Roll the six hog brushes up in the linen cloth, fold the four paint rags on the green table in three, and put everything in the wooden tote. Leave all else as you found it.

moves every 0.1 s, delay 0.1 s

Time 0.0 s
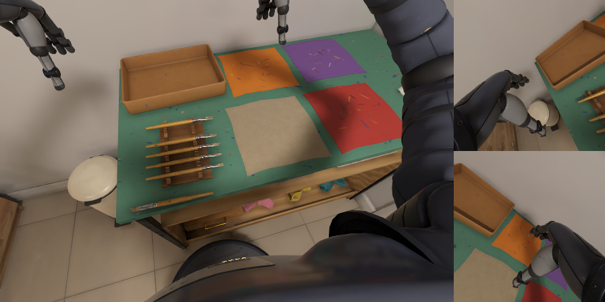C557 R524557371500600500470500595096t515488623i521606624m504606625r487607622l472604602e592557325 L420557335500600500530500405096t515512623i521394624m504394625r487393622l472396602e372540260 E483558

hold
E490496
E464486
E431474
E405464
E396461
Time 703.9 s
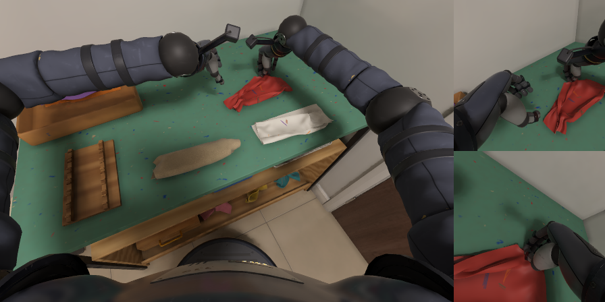C558 R531617405499600497482503598000t516548619i520554623m504559623r487558621l472560610e578570314 L492590371536589527520520404042t515482625i521424625m504425625r488424622l473422609e402555309 E500558

Rt501498502i500497500m500500501
Rt501496502i500497499r500497500l500498500
Rt500495502i500498500m500500501r500497500l500497500
Rt500496502
Rt500495502i500499500m500501501
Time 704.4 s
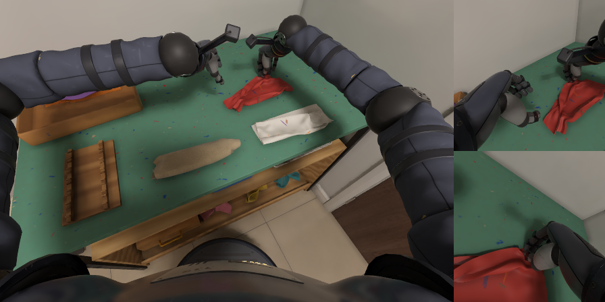C558 R531617405499600497482503598000t515544621i521555624m504558624r487555621l472557610e578570314 L492590371536589527520520404042t515482625i521424625m504425625r488424622l473422609e402555309 E500558

R500499500t500492502i500504501m500504501r500504501l500504500
R500497500t500485502i500512501m500510501r500508500l500509500
R500495500t500482502i500516501m500512501r501513500l500515500
R500494499m500510500l500509500
R500493499i500507500m500505500r500509500l501508500
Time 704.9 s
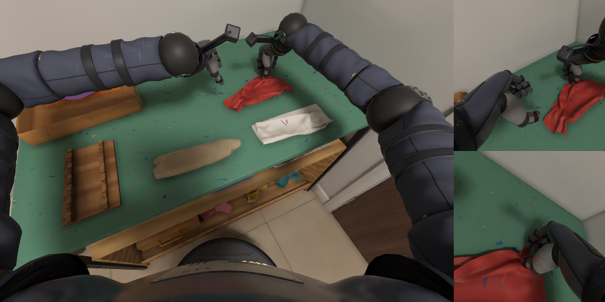C558 R531616405499600496482503598025t515527624i521567625m504568625r488564622l472567610e578570314 L492590371536589527520520404042t515482625i521424625m504425625r488424622l473422609e402555309 E500558

R500493499r500506500l500505499
R500494498499500500500
R501495498t500499500r500502500e503492501
R501495498l500501500e503494501
R501496498499500499500
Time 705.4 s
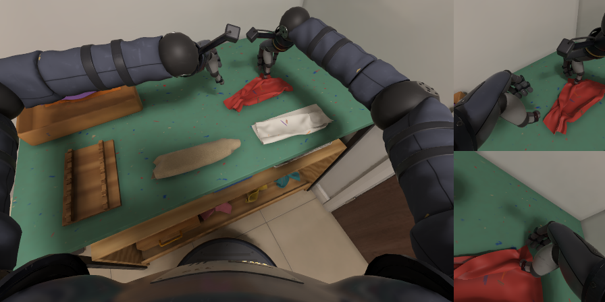C558 R531612404499600496482504598034t515523624i521571625m504571625r488572622l472574609e579567314 L492590371536589527520520404042t515482625i521424625m504425625r488424622l473422609e402555309 E500558

R500497498
hold
hold
R501499500500499500500i500499500m500499500r500499500l500499500
R499499499500496500500t500504500i500495500m500495500r500495500l500495500
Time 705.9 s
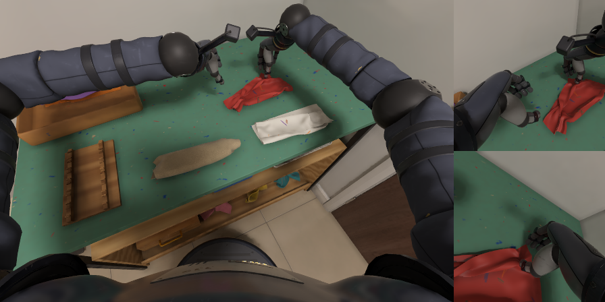C558 R531611404500600495482505598034t515522624i521571625m504571625r488572622l472574609e579567315 L492590371536589527520520404042t515482625i521424625m504425625r488424622l473422609e402555309 E500558

R497500498500492500500
R496500498499488500500t500504500
R496500498499486500500t500503500i500498500m500499500
R494500497500485500500t501510498i500494499m500498499
R494500496500485500500t500501500i500499500m500499500
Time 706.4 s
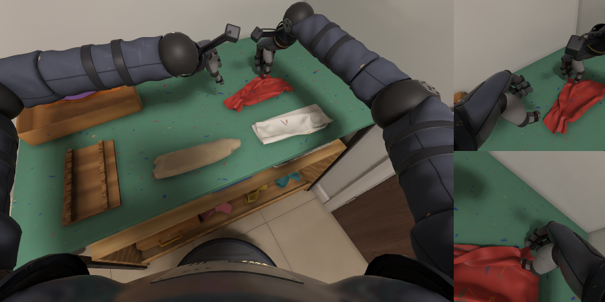C558 R529611403501600494462506593024t515527624i521566625m504566625r488567622l472569609e579567315 L492590371536589527520520404042t515482625i521424625m504425625r488424622l473422609e402555309 E500558

R495500497499485500500i500501500m500500501
R495501497499484500500
R494501497500485500500m500501500
R495502497500487500500
R497506498500492500500
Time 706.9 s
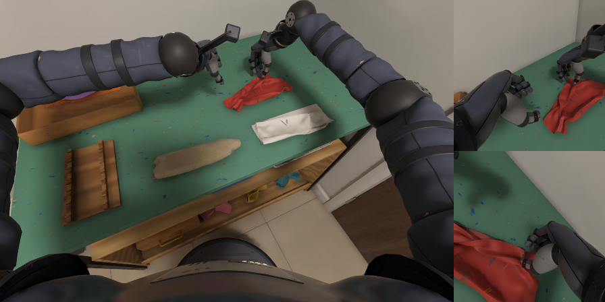C558 R526612401503600494438507578023t515528624i521566625m504566626r488567622l472569609e576567315 L492590371536589527520520404042t515482625i521424625m504425625r488424622l473422609e402555309 E500558

R499510500500497500500
R500511500
R500508500
R500504500
hold
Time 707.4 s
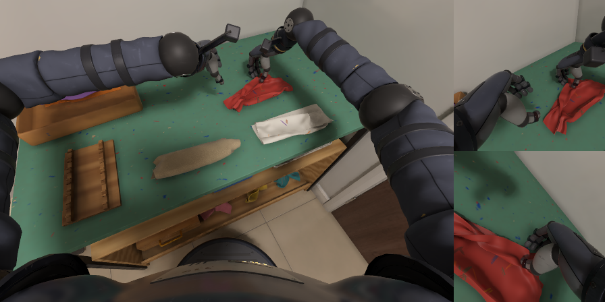C558 R526616401503600494434507575023t515528624i521566625m504567625r488567622l472569609e575569315 L492590371536589527520520404042t515482625i521424625m504425625r488424622l473422609e402555309 E500558

hold
Rt500503500i500496500m500496500r500496500l500496500
Rt500504500i500495500m500495500r500495500l500495500
Ri500495500r500495500l500495500
Rt500503500i500495500m500495500r500495500l500495500
Rt500503500i500495500m500495500r500495500l500495500
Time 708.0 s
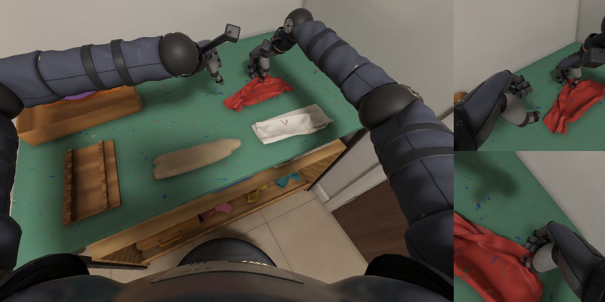C558 R526616401503600494434507575015t515531624i521561625m504562625r488562622l472564609e575570315 L492590371536589527520520404042t515482625i521424625m504425625r488424622l473422609e402555309 E500558

Rt500503500i500495500m500495500r500495500l500495500
Rt500503500i500495500m500495500r500495500l500495500
Rt500504500i500495500m500495500r500495500l500495500
Ri500494500m500495500r500495500l501495500
Rt500504500i500494499m500495500r500495500l501495500
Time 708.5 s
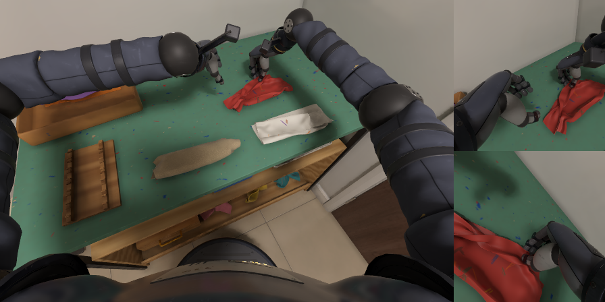C558 R526616401503600494434507575003t515536624i521554626m504554625r488554622l472556609e575570315 L492590371536589527520520404042t515482625i521424625m504425625r488424622l473422609e402555309 E500558

Rt500504501i500494499m500495500r500495500l500495500
Rt500505500i500495499m500495500r500495500l500495500
Rt500506500m500496500
Rt500509499
Rt500511497i499495498m500497498
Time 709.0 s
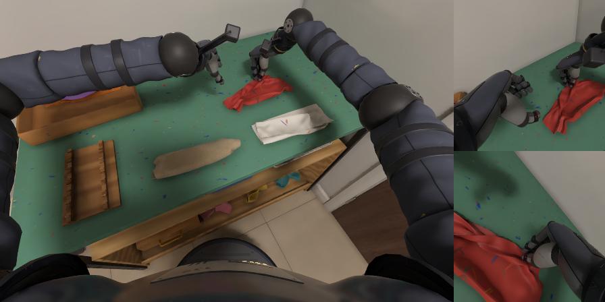C558 R526616401503600494434507575000t515537626i521550625m504549626r488547622l472549609e575570315 L492590371536589527520520404042t515482625i521424625m504425625r488424622l473422609e402555309 E500558

Rt502524491i498488495m501493496
Rt504535483i498482491m501489494
Rt505537481i498481491m501489494
hold
hold
Rt504531483
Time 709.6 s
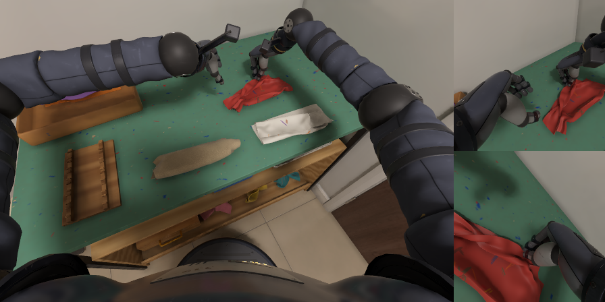C558 R526616401503600494434507575000t515544624i521550626m504548626r488547622l472549609e574569315 L492590371536589527520520404042t515482625i521424625m504425625r488424622l473422609e402555309 E500558

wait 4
Rt504529485
hold
hold
R501497499
R501493498
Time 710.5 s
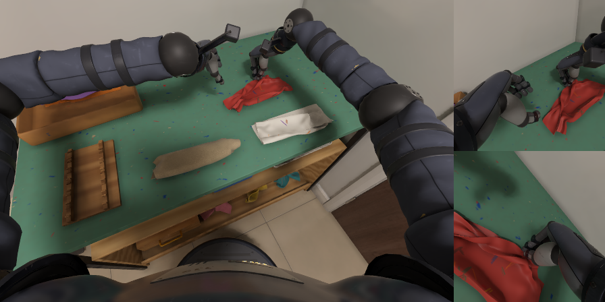C558 R526616401503600494434507575000t515546623i522551626m505542623r488547622l472549609e575570315 L492590371536589527520520404042t515482625i521424625m504425625r488424622l473422609e402555309 E500558

R501490498
R501489498
R501488498
R501488498
R501489498
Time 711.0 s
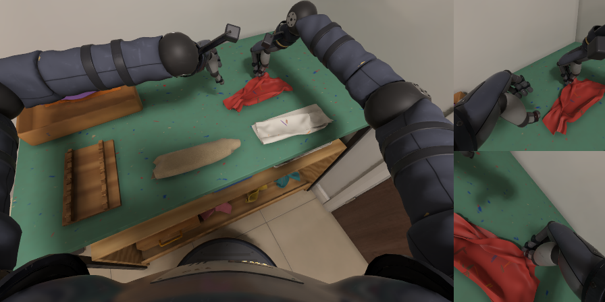C558 R526611400503600494434507575000t515546623i522551626m505542623r488547622l472549609e577568315 L492590371536589527520520404042t515482625i521424625m504425625r488424622l473422609e402555309 E500558

R501491498
R501493499
R500494499
hold
hold
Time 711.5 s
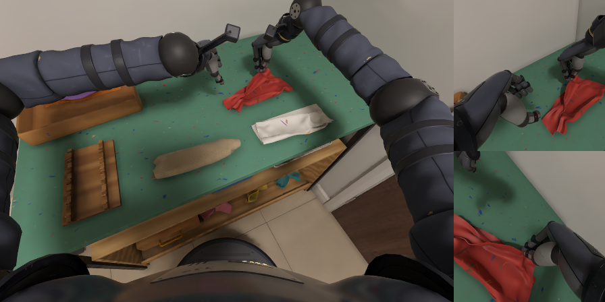C558 R527607399503600494434507575000t515546623i522551626m505542623r488547622l472549609e578566315 L492590371536589527520520404042t515482625i521424625m504425625r488424622l473422609e402555309 E500558

hold
R500493499501500501500e505496499
R500486497502500502500e510494498
R501481496503501503500 L501499500500500499500
R501479495504501504500 L501498500500500498500
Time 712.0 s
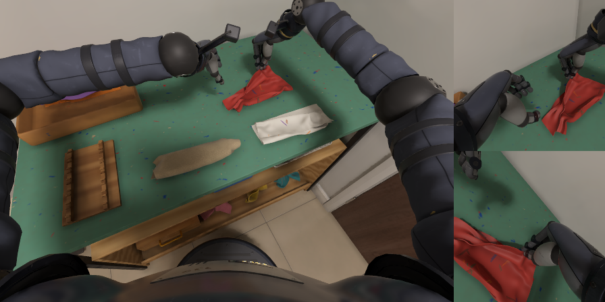C558 R527604399502600495434505575000t515546623i522551626m505542623r488547622l472549609e580565315 L492590371536589527520520404042t515482625i521424625m504425625r488424622l473422609e402555309 E500558

R500477496504501504500 L501498501500500498500
R500476496504501504500 L501498501501501498500
R501475496504501504500 L501498501501501497500e496498498
R501475496504501504500 L501498500500501497500
R501475496505501504500 L501497500500500497500
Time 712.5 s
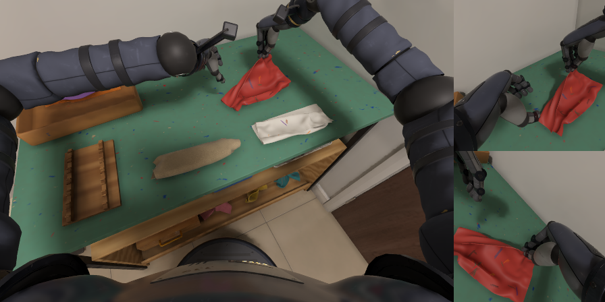C558 R527591396494600503435494576000t515546623i522551626m505542623r488547622l472549609e587563312 L493589372541587527520520404042t515482625i521424625m504425625r488424622l473422609e401555309 E500558

R501476496505500504500 L501498501501500497500
R502476497504500504500 L501497501501501496500
R501475497504501504500 L502497501500501496500
R501475497505501504500 L502497501500501496500
R502476498505501504500 L502497501501501496500
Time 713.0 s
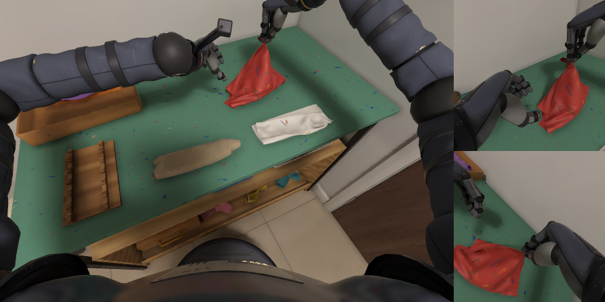C558 R527577395487598513437482576000t515546623i522551626m505542623r488547622l472549609e592561310 L494588372546584527520519404042t515482625i521424625m504425625r488424622l473422609e400556308 E500558

R502476498504501504500 L502496501501501495500
R502476498504501504500e507493497 L502496501501501495500
R502475498505501504500e507493497 L502496501501501495500
R503475498505501503500e507494496 L503496501501502494500
R503476498505501503500 L503495502501502493500
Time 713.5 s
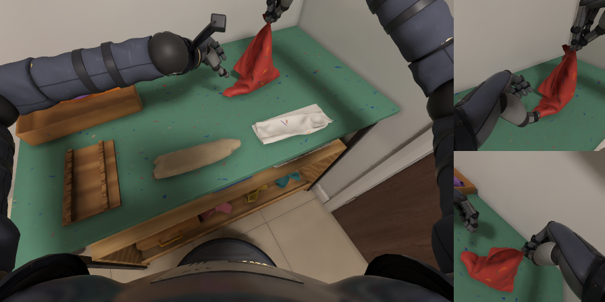C558 R528563394480596522440471575000t515546623i522551626m505542623r488547622l472549609e596558309 L495585373554580527520519404042t515482625i521424625m504425625r488424622l473422609e399558307 E500558

R503476498505501504500 L502495502501501493500
R503476499505501504500 L503494502501501493500
R503476499505501504500 L504495502501502493500
R503476499505501504500 L504495502501502492500
R504476500505502504500 L503494502501502492500
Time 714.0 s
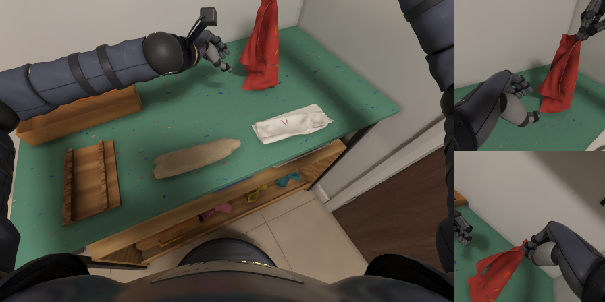C558 R529550394474591531444459572000t515546623i522551626m505543623r488547622l472549609e599555307 L498582374565571526519518404042t515482625i521424625m504425625r488424622l473422609e397561305 E500558

R504477500505502504500 L503495502501502493500
R503480499504501503500 L503495502501501493500e498503498
R503483500503500503500 L503495502501501493500
R502485500503501502500 L503496502501501494500
R502489500503501502500 L502497501501501495500
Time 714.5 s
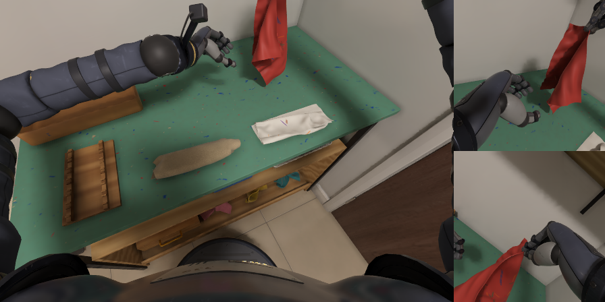C558 R531538394469587539449450570000t515546623i522551626m505543623r488547622l472549609e600552307 L500579375575561526519518403042t515482625i521424625m504425625r488424622l473422609e396564304 E500558

R501491500 L502498501501501497500
R501495500 L501498501
L500499500
hold
hold
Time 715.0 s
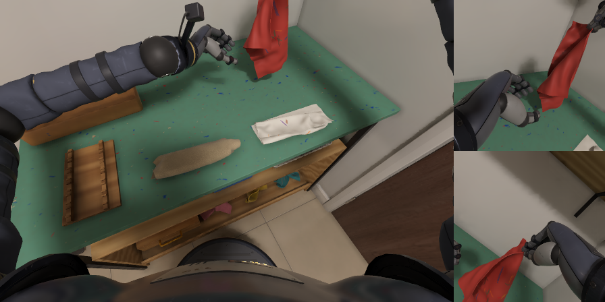C558 R532534394468585542450447569000t515547623i522551626m505543623r488547622l472549609e600552307 L501578376578557525518518403042t515482625i521424625m504425625r488424622l473422609e396565304 E500558

hold
hold
hold
hold
hold
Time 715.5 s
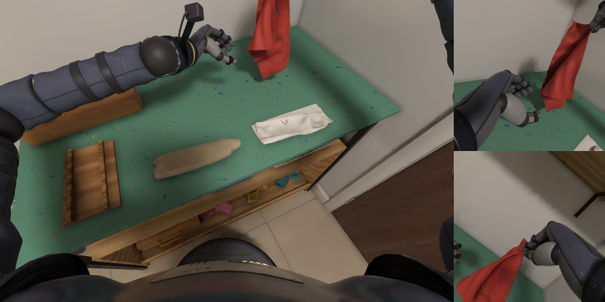C558 R532534394468585542450447569000t515547623i522551626m505543623r488547622l472549609e600552307 L501578376578557525518518403042t515482625i521424625m504425625r488424622l473422609e396565304 E500558

hold
hold
hold
hold
hold
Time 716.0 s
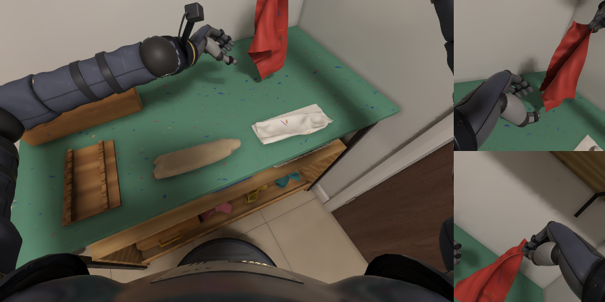C558 R532534394468585542450447569000t515547623i522551626m505543623r488547622l472549609e600552307 L501578376578557525518518403042t515482625i521424625m504425625r488424622l473422609e396565304 E500558

hold
hold
hold
hold
hold
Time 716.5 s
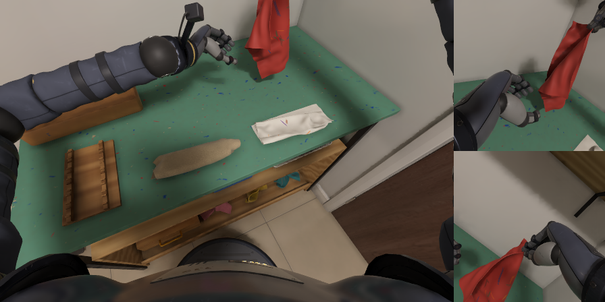C558 R532534394468585542450447569000t515547623i522551626m505543623r488547622l472549609e600552307 L501578376578557525518518403042t515482625i521424625m504425625r488424622l473422609e396565304 E500558

hold
hold
hold
hold
hold
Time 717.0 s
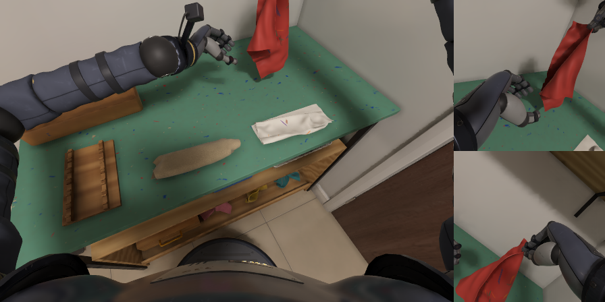C558 R532534394468585542450447569000t515547623i522551626m505543623r488547622l472549609e600552307 L501578376578557525518518403042t515482625i521424625m504425625r488424622l473422609e396565304 E500558

hold
hold
hold
hold
hold
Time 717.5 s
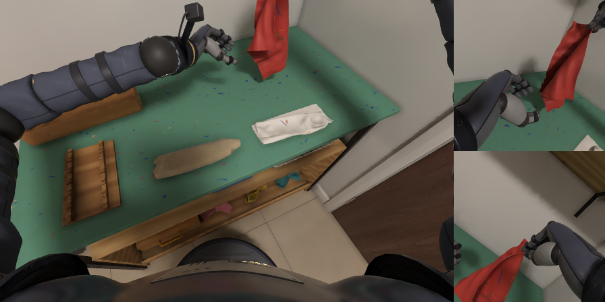C558 R532534394468585542450447569000t515547623i522551626m505543623r488547622l472549609e600552307 L501578376578557525518518403042t515482625i521424625m504425625r488424622l473422609e396565304 E500558

hold
hold
hold
hold
hold
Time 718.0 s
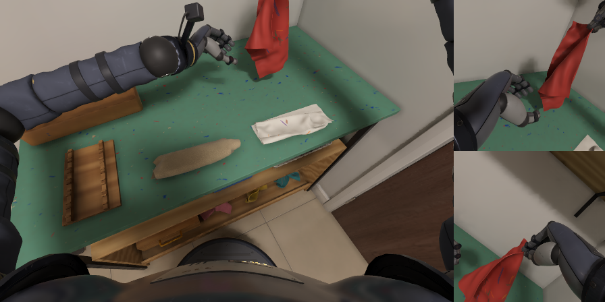C558 R532534394468585542450447569000t515547623i522551626m505543623r488547622l472549609e600552307 L501578376578557525518518403042t515482625i521424625m504425625r488424622l473422609e396565304 E500558

hold
hold
hold
hold
hold
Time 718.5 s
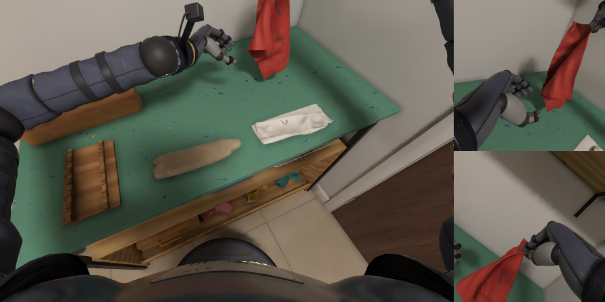C558 R532534394468585542450447569000t515547623i522551626m505543623r488547622l472549609e600552307 L501578376578557525518518403042t515482625i521424625m504425625r488424622l473422609e396565304 E500558

hold
hold
hold
hold
hold
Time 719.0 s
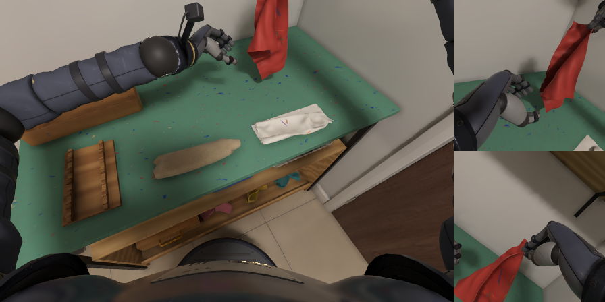C558 R532534394468585542450447569000t515547623i522551626m505543623r488547622l472549609e600552307 L501578376578557525518518403042t515482625i521424625m504425625r488424622l473422609e396565304 E500558

hold
hold
hold
hold
hold
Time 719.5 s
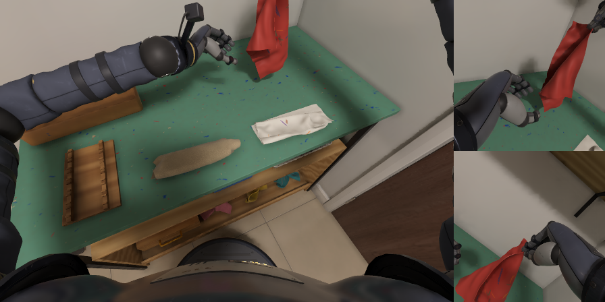C558 R532534394468585542450447569000t515547623i522551626m505543623r488547622l472549609e600552307 L501578376578557525518518403042t515482625i521424625m504425625r488424622l473422609e396565304 E500558

hold
hold
hold
hold
hold
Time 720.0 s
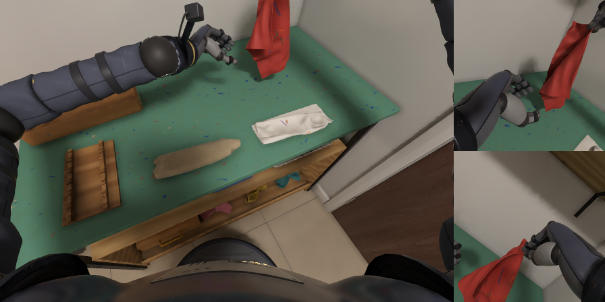C558 R532534394468585542450447569000t515547623i522551626m505543623r488547622l472549609e600552307 L501578376578557525518518403042t515482625i521424625m504425625r488424622l473422609e396565304 E500558

hold
hold
hold
hold
hold
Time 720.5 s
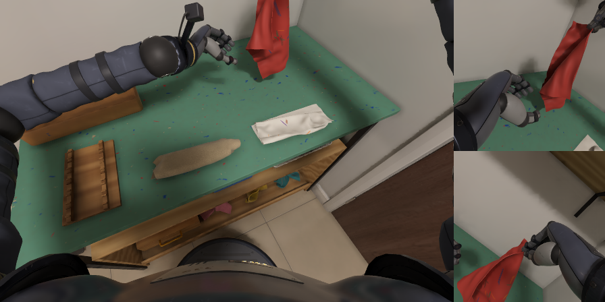C558 R532534394468585542450447569000t515547623i522551626m505543623r488547622l472549609e600552307 L501578376578557525518518403042t515482625i521424625m504425625r488424622l473422609e396565304 E500558

hold
hold
hold
hold
hold
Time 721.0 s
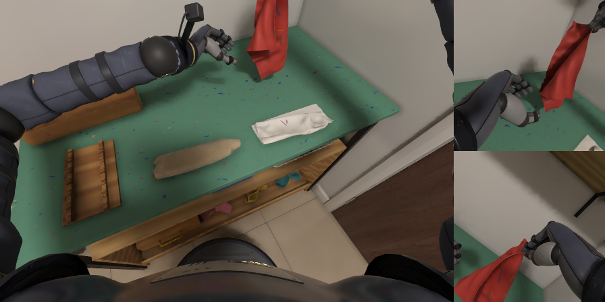C558 R532534394468585542450447569000t515547623i522551626m505543623r488547622l472549609e600552307 L501578376578557525518518403042t515482625i521424625m504425625r488424622l473422609e396565304 E500558

hold
hold
hold
hold
hold
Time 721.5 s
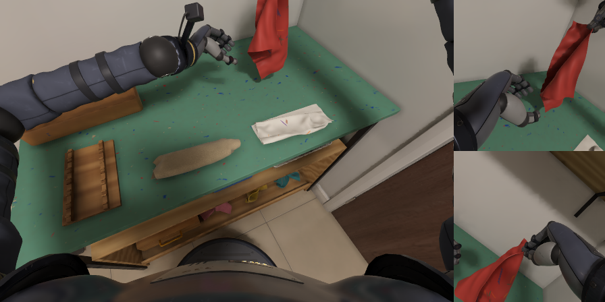C558 R532534394468585542450447569000t515547623i522551626m505543623r488547622l472549609e600552307 L501578376578557525518518403042t515482625i521424625m504425625r488424622l473422609e396565304 E500558

hold
hold
hold
hold
hold
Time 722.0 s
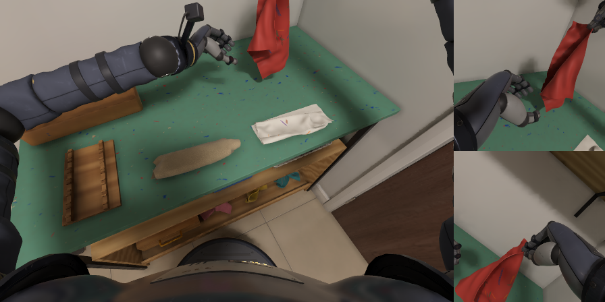C558 R532534394468585542450447569000t515547623i522551626m505543623r488547622l472549609e600552307 L501578376578557525518518403042t515482625i521424625m504425625r488424622l473422609e396565304 E500558

hold
hold
hold
hold
hold
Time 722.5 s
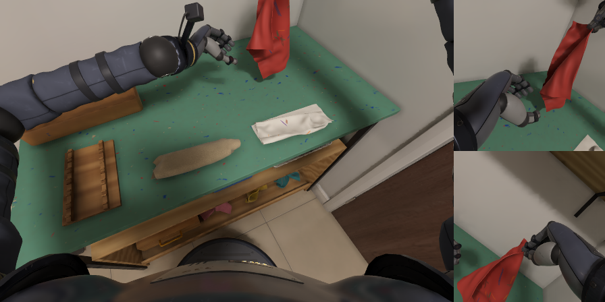C558 R532534394468585542450447569000t515547623i522551626m505543623r488547622l472549609e600552307 L501578376578557525518518403042t515482625i521424625m504425625r488424622l473422609e396565304 E500558

hold
hold
hold
hold
hold
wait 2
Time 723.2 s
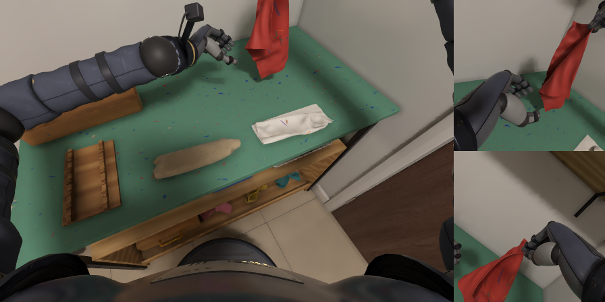C558 R532534394468585542450447569000t515547623i522551626m505543623r488547622l472549609e600552307 L501578376578557525518518403042t515482625i521424625m504425625r488424622l473422609e396565304 E500558

hold
hold
hold
hold
hold
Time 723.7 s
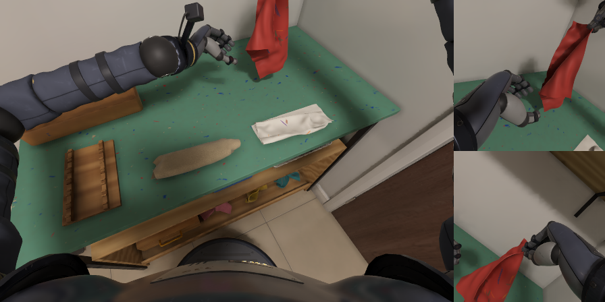C558 R532534394468585542450447569000t515547623i522551626m505543623r488547622l472549609e600552307 L501578376578557525518518403042t515482625i521424625m504425625r488424622l473422609e396565304 E500558

hold
hold
hold
hold
hold
hold
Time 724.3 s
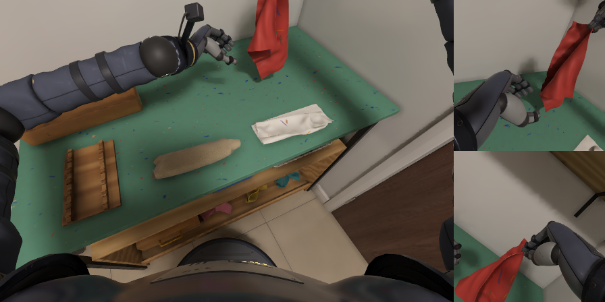C558 R532534394468585542450447569000t515547623i522551626m505543623r488547622l472549609e600552307 L501578376578557525518518403042t515482625i521424625m504425625r488424622l473422609e396565304 E500558

hold
hold
hold
hold
hold
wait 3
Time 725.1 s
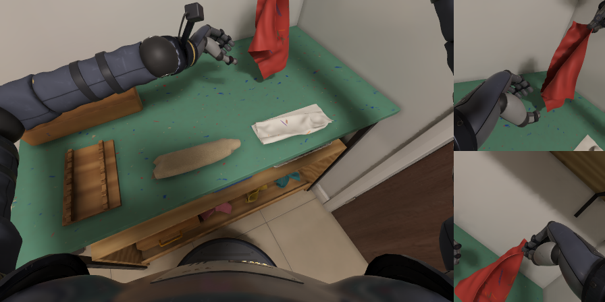C558 R532534394468585542450447569000t515547623i522551626m505543623r488547622l472549609e600552307 L501578376578557525518518403042t515482625i521424625m504425625r488424622l473422609e396565304 E500558

hold
hold
hold
hold
hold
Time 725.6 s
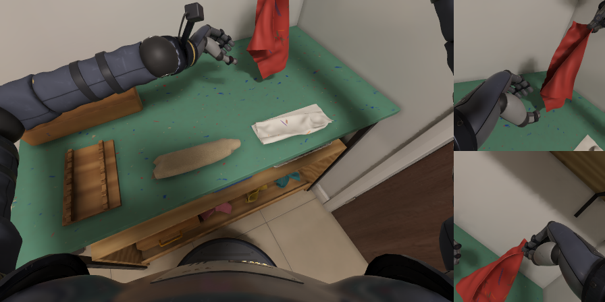C558 R532534394468585542450447569000t515547623i522551626m505543623r488547622l472549609e600552307 L501578376578557525518518403042t515482625i521424625m504425625r488424622l473422609e396565304 E500558

hold
hold
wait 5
L501507503500501498500
L502515507500503497500
L504522511500504496500
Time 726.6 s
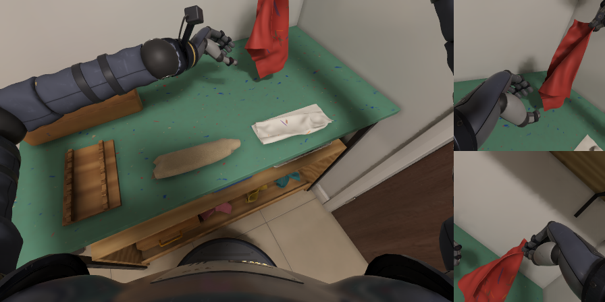C558 R532534394468585542450447569000t515547623i522551626m505543623r488547622l472549609e600552307 L501580377580555524517517403042t515482625i521424625m504425625r488424622l473422609e396566304 E500558

L507525513501504495500
L510526513501504495500
L512525513501504496500
L515524512501503496500
L518522512500502497500e521514506
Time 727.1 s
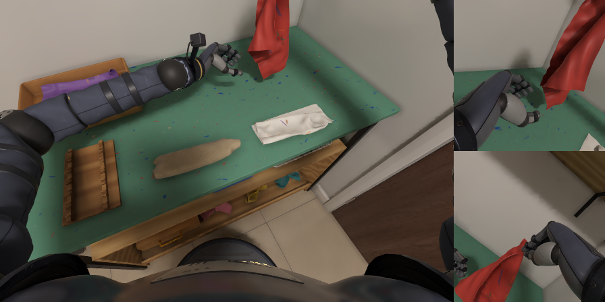C558 R532534394468585542450447569000t515547623i522551626m505543623r488547622l472549609e600552307 L506593384586549518511518402042t515482625i521424625m504425625r488424622l473422609e402575304 E500558

L522518511500501498500e524510508
L525515509
L525512506
L524508505
L521505503
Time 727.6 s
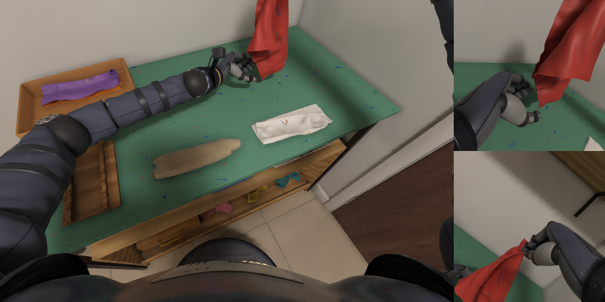C558 R532534394468585542450447569000t515547623i522551626m505543623r488547622l472549609e600552306 L519602389587546517510517402042t515482625i521424625m504425625r488424622l473422609e415582308 E500558

L518503501
L515502500
L511501500
L505501500
hold
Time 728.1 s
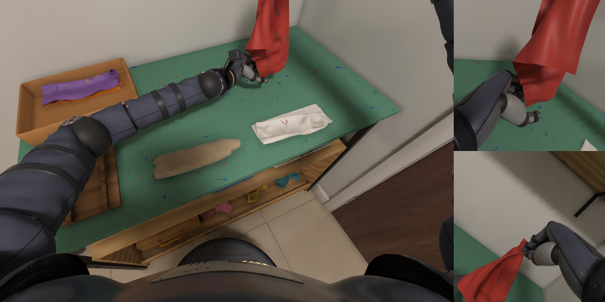C558 R532534394468585542450447569000t515547623i522551626m505543623r488547622l472549609e600552307 L528604389587546517510517402042t515482625i521424625m504425625r488424622l473422609e424585309 E500558

L500500500
L500499500
hold
hold
hold
hold
